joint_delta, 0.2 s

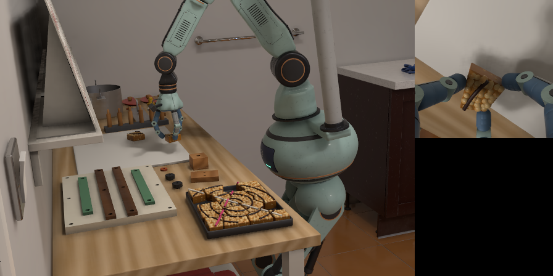R joints 9 19 122 2 31 64, 389 -63 922, 0 0 -100, 27 -96 0, 45, tips 0 -30 146, 27 15 147, -26 15 147. Torso joints 284. Base. Camera 566 1704 1418, -16 -95 -28, -98 19 -6

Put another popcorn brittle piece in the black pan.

R431471533483496532485t500503499i495497499m505497499 B500500500
